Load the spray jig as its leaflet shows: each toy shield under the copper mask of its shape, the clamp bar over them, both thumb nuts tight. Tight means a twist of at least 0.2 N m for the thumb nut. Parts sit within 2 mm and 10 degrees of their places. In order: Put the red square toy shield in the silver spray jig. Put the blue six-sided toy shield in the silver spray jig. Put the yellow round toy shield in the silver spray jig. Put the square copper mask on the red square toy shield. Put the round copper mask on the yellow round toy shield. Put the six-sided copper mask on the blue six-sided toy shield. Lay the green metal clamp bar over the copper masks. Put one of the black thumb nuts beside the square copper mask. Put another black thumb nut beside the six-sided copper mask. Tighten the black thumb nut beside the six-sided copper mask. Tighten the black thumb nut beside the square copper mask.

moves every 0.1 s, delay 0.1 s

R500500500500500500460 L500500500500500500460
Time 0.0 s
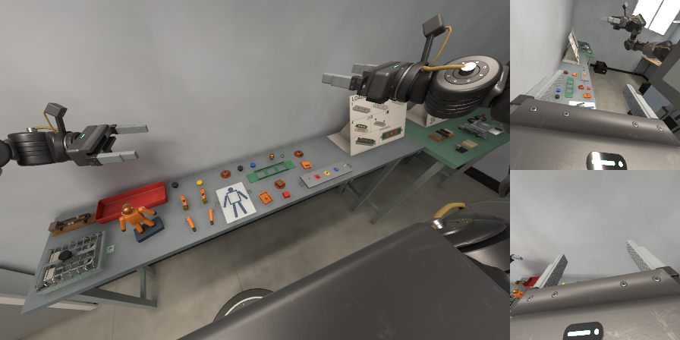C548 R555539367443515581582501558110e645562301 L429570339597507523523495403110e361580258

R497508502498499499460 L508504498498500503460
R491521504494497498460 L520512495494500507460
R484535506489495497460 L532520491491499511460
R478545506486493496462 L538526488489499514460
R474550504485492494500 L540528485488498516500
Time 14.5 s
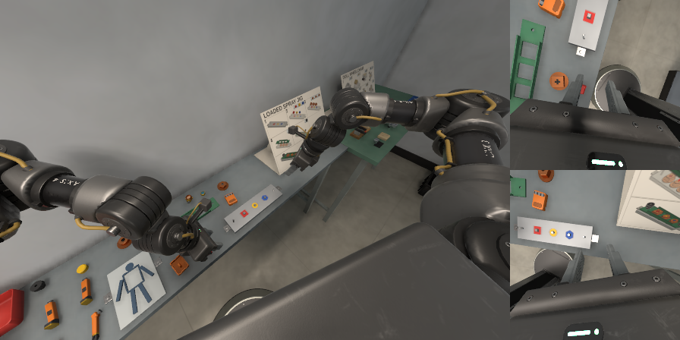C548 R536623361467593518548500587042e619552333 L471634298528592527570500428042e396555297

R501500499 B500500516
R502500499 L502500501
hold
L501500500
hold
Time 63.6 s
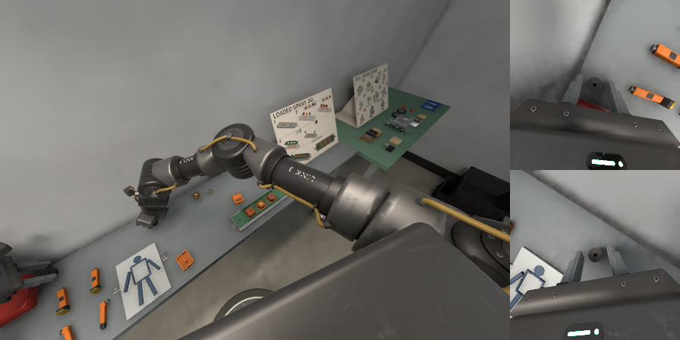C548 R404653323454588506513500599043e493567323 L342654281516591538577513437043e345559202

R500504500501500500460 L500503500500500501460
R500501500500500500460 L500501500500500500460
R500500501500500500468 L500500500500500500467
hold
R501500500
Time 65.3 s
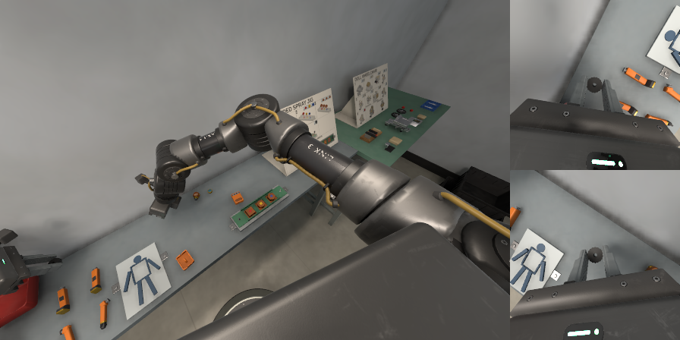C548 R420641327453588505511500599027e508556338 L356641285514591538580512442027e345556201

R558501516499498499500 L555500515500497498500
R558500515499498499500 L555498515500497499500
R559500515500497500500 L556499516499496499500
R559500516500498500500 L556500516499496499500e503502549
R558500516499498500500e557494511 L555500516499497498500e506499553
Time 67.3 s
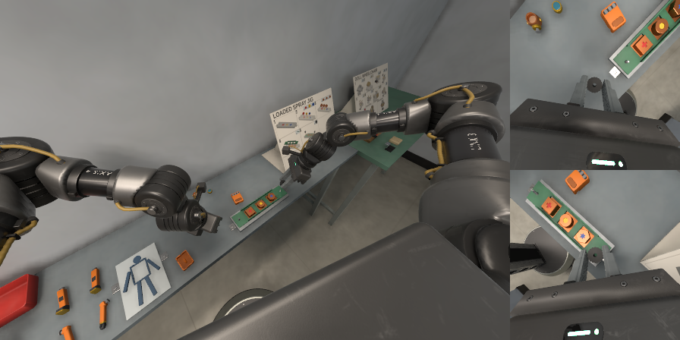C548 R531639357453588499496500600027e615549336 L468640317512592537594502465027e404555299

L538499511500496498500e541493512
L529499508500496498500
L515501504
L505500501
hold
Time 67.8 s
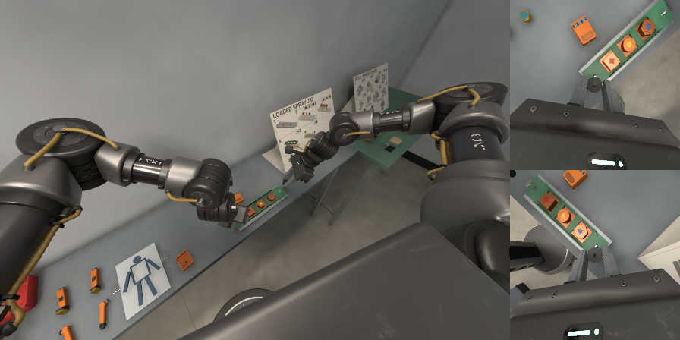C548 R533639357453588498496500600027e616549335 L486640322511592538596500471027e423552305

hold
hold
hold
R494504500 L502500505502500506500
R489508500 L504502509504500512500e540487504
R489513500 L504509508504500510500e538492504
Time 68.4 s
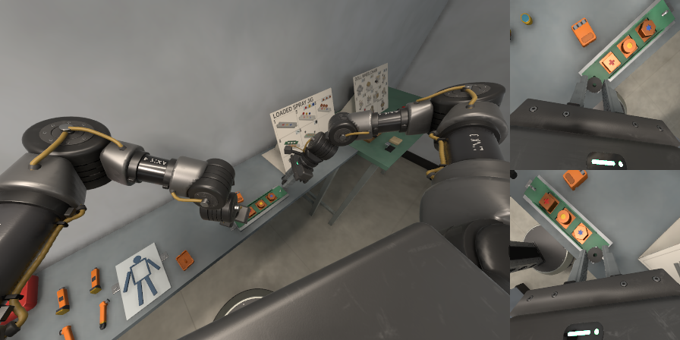C548 R532640357453588498496500600027e615549336 L487640323507592539596505471027e426551305

R493514500 L502515504502500505500e519504502
R496514499 L499518500
R496510499 L498515500
R499508499 L499511499
R501506500 L501507500
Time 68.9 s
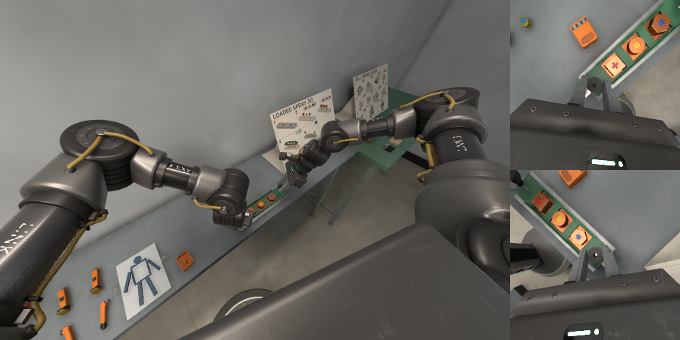C548 R529647357453588498496500600027e611553339 L487648325501591541595512472027e435554306

R501506500 L501506499
R500505500 L500506500
R500504500 L499505500
R500503500 L499504499
hold
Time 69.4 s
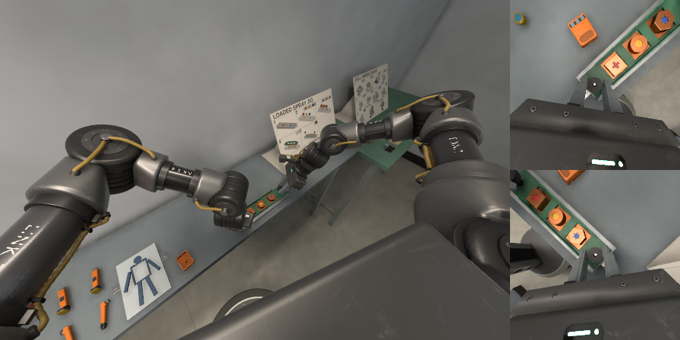C548 R529650357453588498496500600027e610555339 L487650325501591542595512471027e435556306

hold
L499493498
L499482496
L500473491
R500502500 L499471487
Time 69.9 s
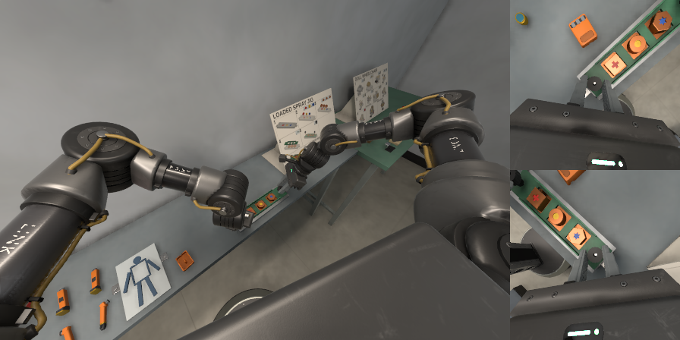C548 R529650356453588498496500600027e610554338 L488647323501591541595511471020e435554306

L499483490
hold
hold
hold
R500500500
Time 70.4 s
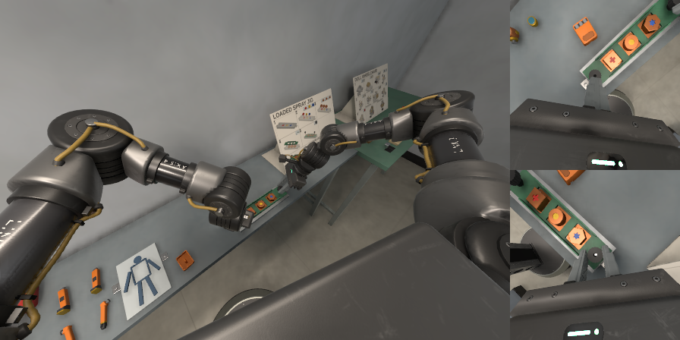C548 R529650357453588498496500600027e610555339 L487641321501591542595512471000e435549306

hold
hold
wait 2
R500500500500500500510 L500500500500500500537
R500500500500500499500 L500500500499500500500
R500501500500500493500 L500502502492500500500
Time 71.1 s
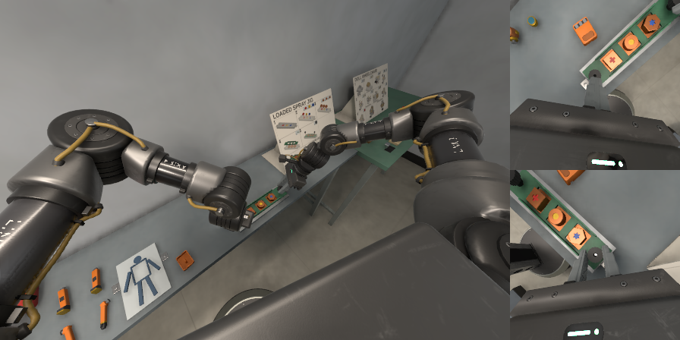C548 R529650357453588499496499600027e610555339 L487641321501591541595512471000e435549306

R500502500500500487500 L499503504485499500500
R500502500500500483500 L498504505481499500500
R500502500500500482500 L499504504480499500500
R501501500501500482500 L500504504479499500500
R502500500501500482500 L501504504481499500500
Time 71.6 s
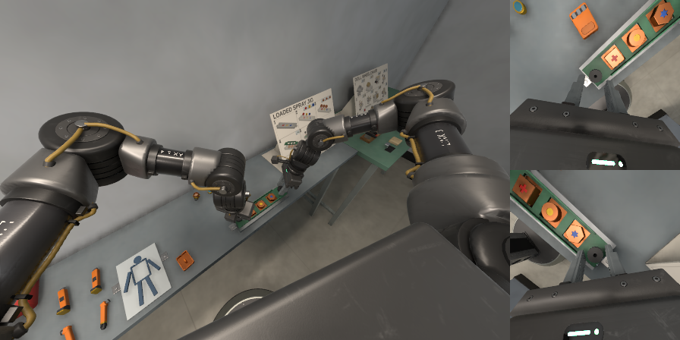C548 R529651357472596498496500600037e599550345 L487643322500598519595506470037e432550306

R503500500501500482500e458495513 L500510503488499500500
R501500500501500483500 L500517501
R500501499500500488500 L499519499499500500500
R500500500500499495500 L500516499500497500500
L500509500500479500500
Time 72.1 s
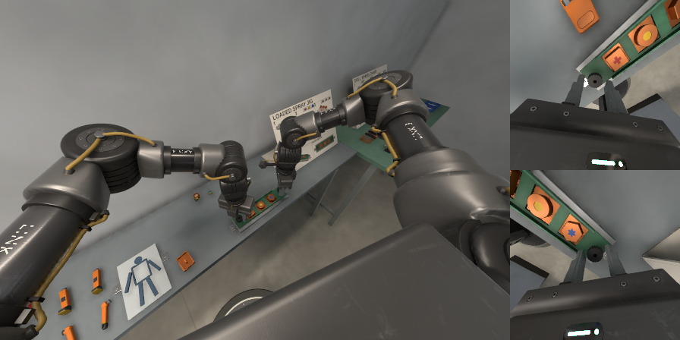C548 R530652357499600500496500600037e580549351 L487650324500600500596500471037e435556306

R501500500500498500500 L501503500500460500500
R500500499500497500500 L500500500500450500500e498504500
R499500499500496500500 L499500500501448500500
R499499500500497500500 L499500500501448500500e499498500
R500499500500497500500 L501499500500447500500e501498500
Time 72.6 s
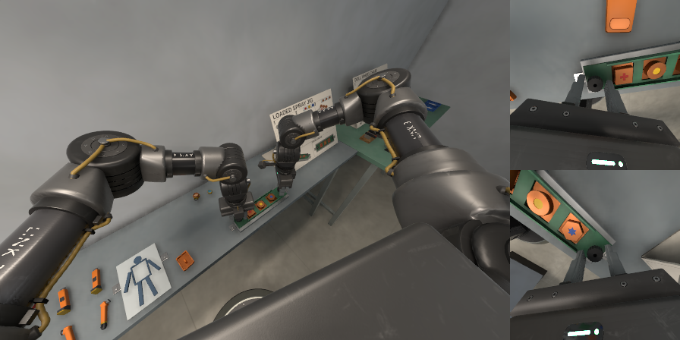C548 R530651357500600499492501600037e580548351 L487651324500600500594500534037e434559306

R501500500500497500500 L500499500500448500500e500498500
R501501500500497500500 L500500500500447500500e500501500
R500500500500497500500 L499501500500447500500e500498500
R499499500500497500500 L500500500500447500500e501499500
R499500499500497500500 L500500499500448500500e500502500
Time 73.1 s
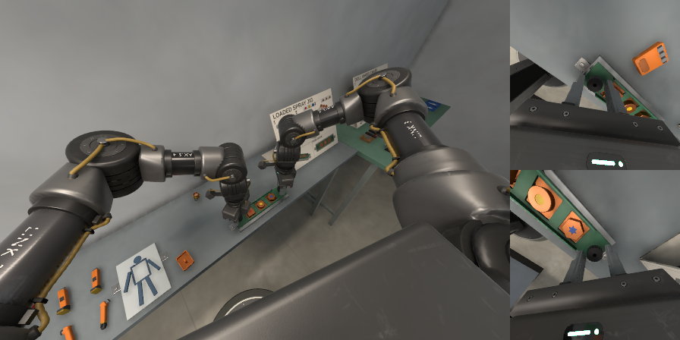C548 R530651357500600500487500599037e580547351 L487651324500600500530500596037e434558306

R500500499500497500500 L501499499500451500500e501499500
L500499500500468500500
hold
hold
L500500500500500500500
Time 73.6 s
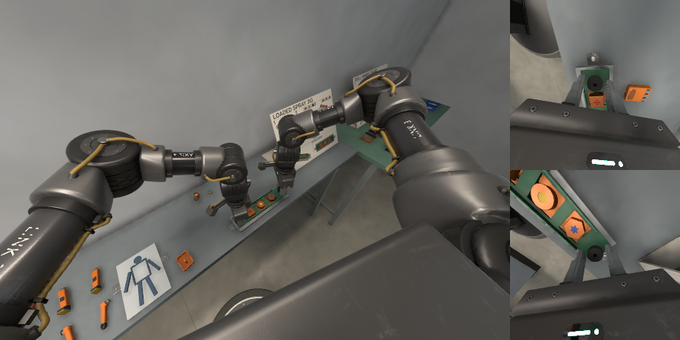C548 R530651357500600500483501599037e579547351 L487651324500600500466500594037e434558306

R500500500
hold
R500500500500500500480 L500500500500500500480
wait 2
R500501500 L500501500
R500502500500511500500 L500502500500511500500
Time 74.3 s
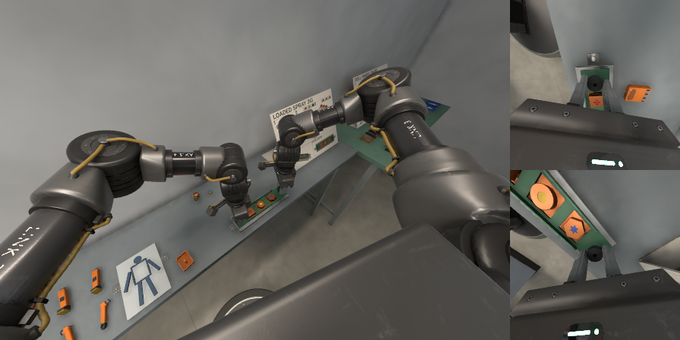C548 R530651357500600500483501599027e579547351 L487651324500600500465500594027e434559306

R500502500500532500500 L500502500500532500500
R500502500500548500500 L500502500500548500500e505486501
R500502500500555500500 L500502500500555500500
R500502500500555499500 L500502500500555500500
R500502500500556499500 L500502500500555500500
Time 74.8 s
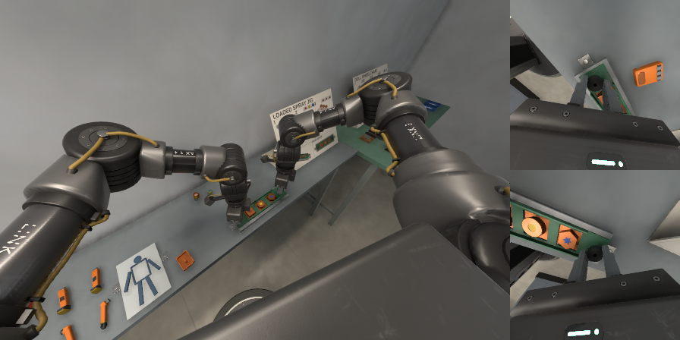C548 R530651357500600500538500593027e581550351 L487651324500600500520500598027e436554307

R500502500500555499500e501506500 L500502500500555500500
R500502500500556500500 L500502500500556500500e505490500
R500502500500555500500 L500502500500555500500e503495500
R500502500500555499500 L500502500500555500500e501500500
R500501500500555499500 L500502500500554500500e501500500
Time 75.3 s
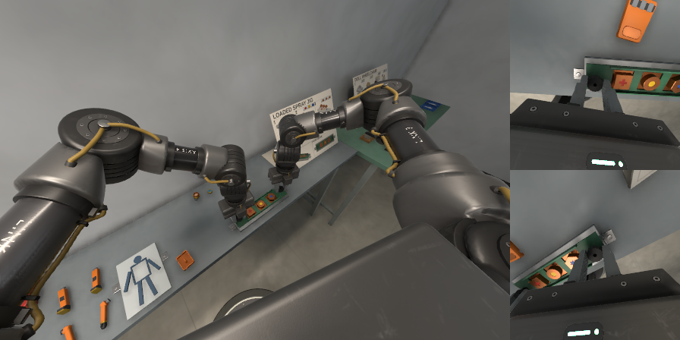C548 R530651357500600500598500521027e583553351 L487651324500600500592500540027e438548306

R500501500500555499500 L500502500500554500500e500503500
R500501500500556499500 L500502500500556500500
R500501500500555499500 L500502500500555500500e501501500
R500501500500555500500 L500502500500556500500e500503500
R500501500499555500500 L500502500500555500500e499505500
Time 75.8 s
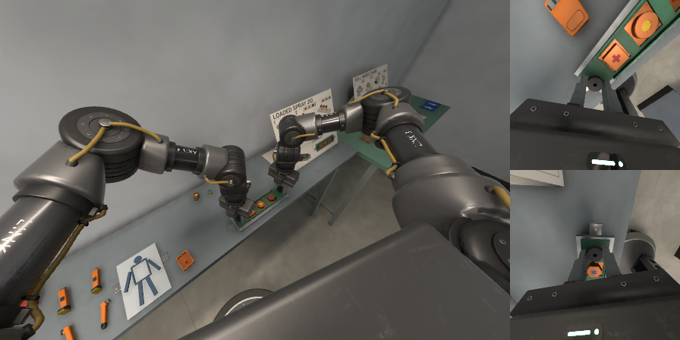C548 R530652357500600500574500432027e584557350 L487651324500600500586500449027e439548306

R500501500499555500500e500503500 L500502500500555500500e501501500
R500501500500554500500e498497501 L500502500500555500500e501501500
R500501500499554499500 L500501500500555500500e500501500
R500501500499555499500 L500501500500555500500e501499500
R500501500500555500500e500502500 L500501500500555500500e501501500
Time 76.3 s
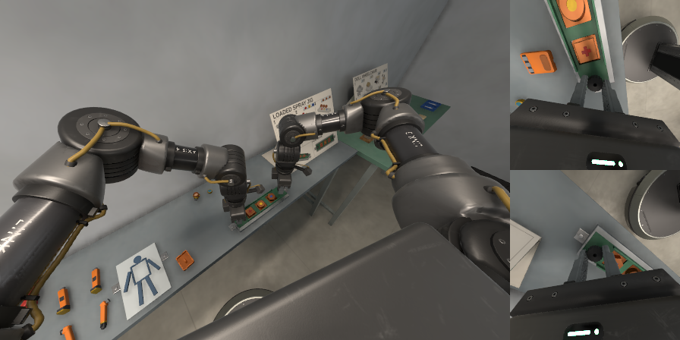C548 R530651357500600500487500401027e584557350 L487651324500600500507500400027e438548306

R500501500500555500500e500497500 L500501500500555500500
R500501500500555500500 L500501500500555500500e503494500
R500501500500555500500 L500501500500555500500
R500501500500543500500 L500501500500543500500
R500501500500522500500 L500501500500522500500
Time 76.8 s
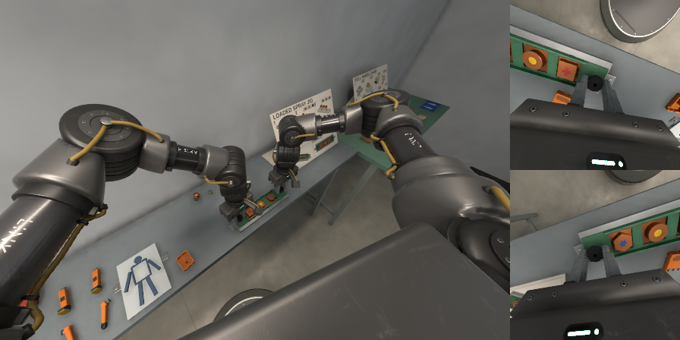C548 R530652357500600500411500454027e584559350 L487652324500600500422500437027e440546306

R500501500500507500500
hold
hold
R500500500500500500510 L500501500500500500510
R500500500500496500508 L500500500500496500508
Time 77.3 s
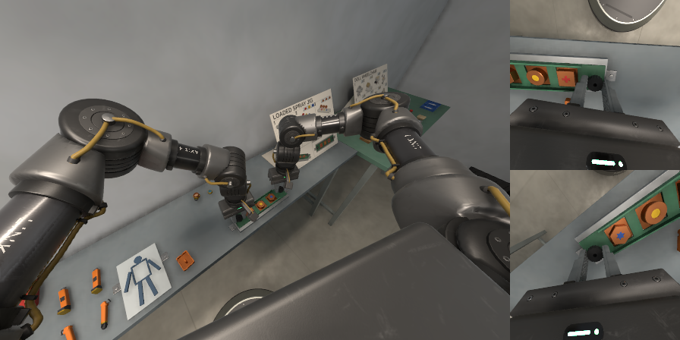C548 R530652357500600500404500473027e585560350 L487652324500600500412500453027e441545306

R500500500500477500500e498494501 L500500500500478500500
R500499500500457500500 L500500500500458500500
R500499500500445500500 L500500499500446500500
R500499499500444500500 L500499499500444500500
R500500499500444500500e497492501 L500500500500444500500
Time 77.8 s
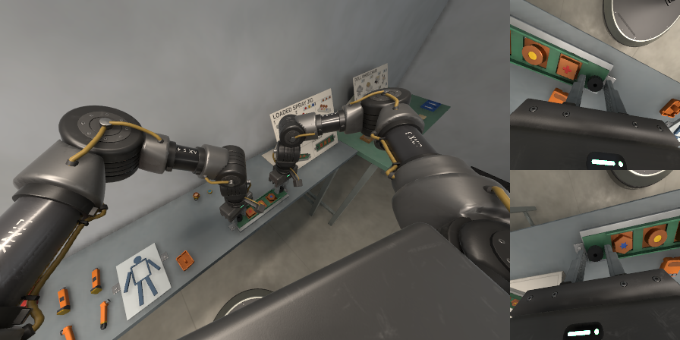C548 R530651357500600500428500430035e584557350 L487651324500600500443500418035e439548306

R499500500500444500500 L500500500500444500500
R499500500500442500500 L500500500500443500500
R499500500500443500500 L499500500500444500500
R500500500500443500500e497491502 L500500500500445500500
R501499500500444501500 L500500500500445500500e498509500
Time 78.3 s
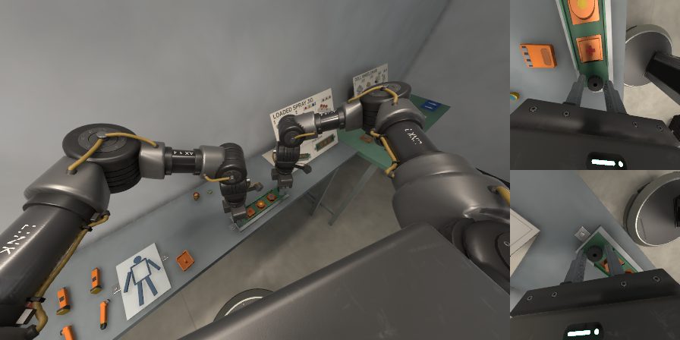C548 R530651357500600500519500402035e583554350 L487651324500600500538500407035e435556306

R500499500500444501500 L500500500500444500500e499502500
R500500500500444500500 L500500500500444501500
R500500499500443500500 L500500499500444501500e502500500
R500500500500443500500 L500500500500444500500
R500499500500443501500 L499500500501444500500e499498500
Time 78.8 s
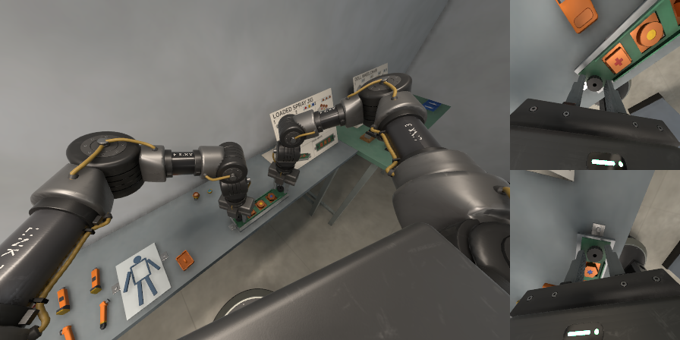C548 R530651357500600500592500462035e581550351 L487651324500600500598500479035e434559306

R500500499500444500500e495492500 L500501499500444500500e501500500
R500499500500443500500e498496500 L500500500500444500500e501496500
R500500500500443500500 L500499500500444500500e500501500
R500501500500443501500 L499500500500443500500e500497500
R499500500500443501500e500499500 L500500500500443500500
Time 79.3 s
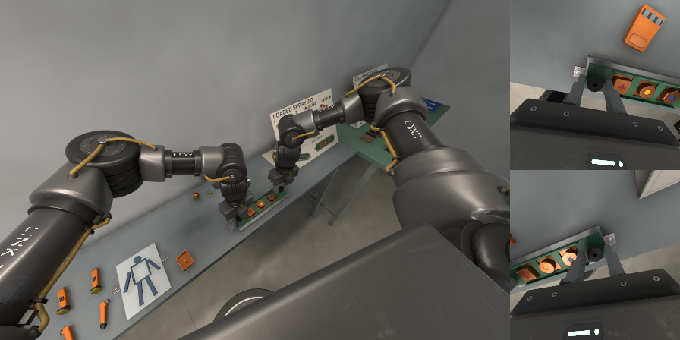C548 R530651357501600500582500557035e579547351 L487651324500600500572500570035e434559306

R500500500500443500500e503507500 L500500500500444500500e500499500
R501500500500444500500 L501500499500445500500e501500500
R500500500500443500500 L500499500500444500500e501495500
R500499500500442501500e502499500 L500500500500443500500
R499499499500444501500 L499500500500445500500e500500500
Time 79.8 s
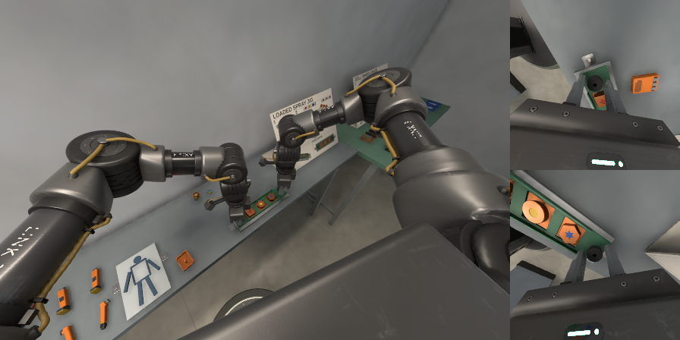C548 R530651357500600500496500600035e579547351 L487651324500600500481500598035e434558306

R500500500500444500500 L500501499500444500500e500502500
R500500500500443500500 L500500499500444500500e499501500
R500499500500447500482 L500498500500448499482e500500501
R500500499500465500500 L499500500500465500500
R500500500500489500500 L500500500500489500500
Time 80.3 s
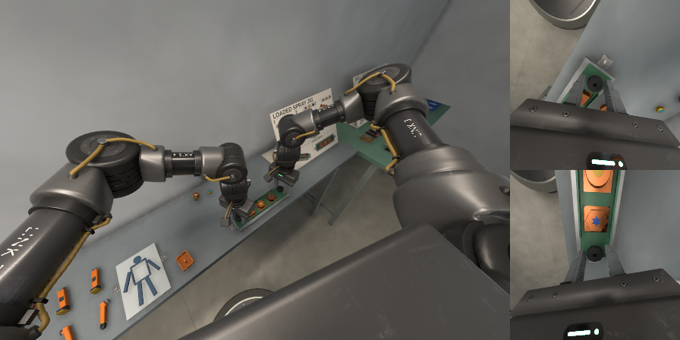C548 R530651357500600500415500553035e578545351 L487651324500600500409500541035e434559306

R500500500500520500500 L501500500500520500500
R500500500500543500500 L500500500500543500500
R500501500500555500500 L500500500500556500500e505484501
R500501500500557500500 L500500500500558500500
R500501500500557500500 L500500500500557500500
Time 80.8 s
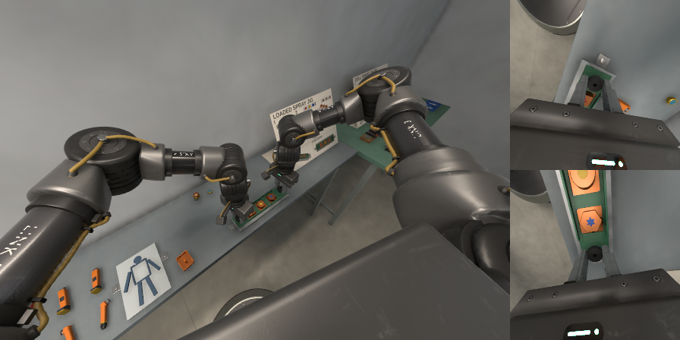C548 R530651357500600500440500580027e580547351 L487651324500600500429500571027e435556306

R500501500500557500500 L500500500500557500500e508482500
R500501500500558500500 L500500500500558500500
R500501500500557500500 L500500500500557500500e504491500
R500501500499557499500 L500500500500557500500e501498500
R500501500499558499500 L500500500500558500500e500500500
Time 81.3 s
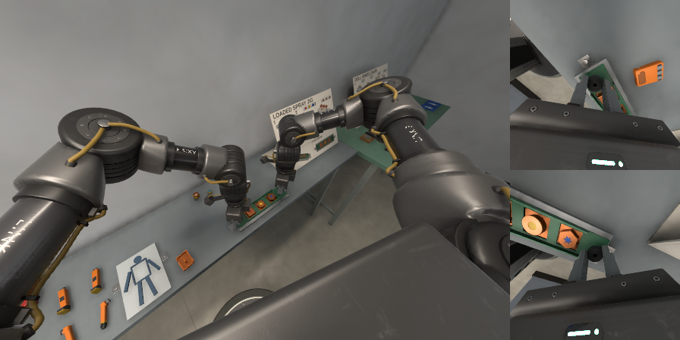C548 R529651357500600500535500594027e582552351 L487651324500600500522500598027e438548306

R500501500500558500500e502506499 L500501500500558500500e499503500
R500501500500558500500 L500501500500557500500
R500501500500557500500 L500501500500557500500e500503500
R500501500500557500500 L500501500500558500500
R500501500500558499500 L500501500500558500500e500502500
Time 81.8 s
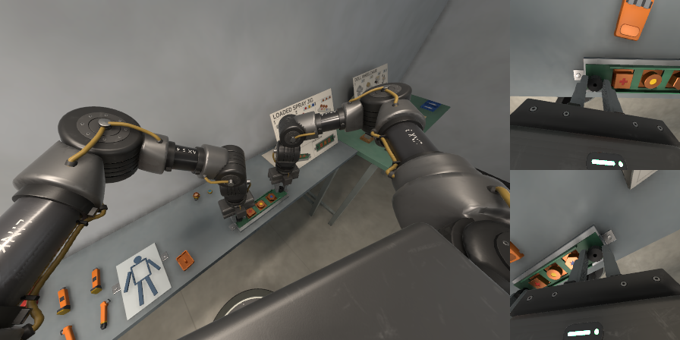C548 R530651357500600500598500521027e583555350 L487651324500600500594500534027e438548306

R500501500500557499500 L500501500500557500500e501500500
R500501500500557499500 L500501500500557500500e500502500
R500501500500558499500e500503500 L500501500500558500500e498502501
R500501500500558500500e498496501 L500501500500558500500e501502500
R500501500500558499500 L500501500500558500500e500503500
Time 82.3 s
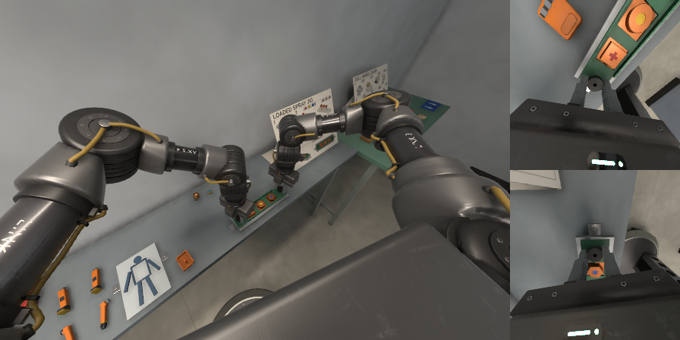C548 R530651357500600500570500429027e584558350 L487651324500600500579500439027e438548306

R500501500499558499500 L500501500500558500500
R500501500499558500500e500504500 L500501500500558500500e501500500
R500501500500557500500e498497501 L500501500500557500500e501501500
R500501500500558500500 L500501500500558500500e499503500
R500501500500557500500 L500501500500557500500e500502500
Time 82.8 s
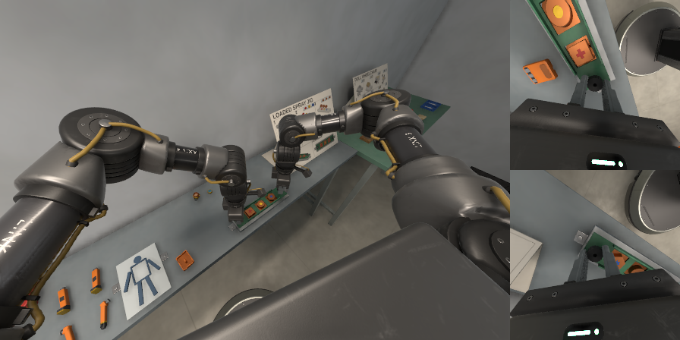C548 R530651357500600500476500403027e584558350 L487651324500600500490500401027e439548306

R500501500500557500500 L500501500500557500500e500501500
R500501500500557500500 L500501500500557500500
R500501500500554500500 L500501500500554500500
R500501500500535500500e499503500 L500501500500535500500
R500501500499514500500 L500501500500514500500
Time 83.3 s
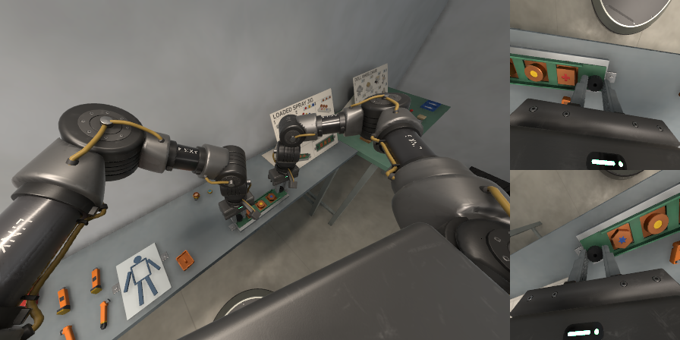C548 R530651357500600500406500466027e585560350 L487651324500600500411500454027e440546306

hold
hold
R500501500500500500510 L500501500500500500510
R500501501500496500508 L500501500500496500508
R500502501500477500500 L500501500500477499500
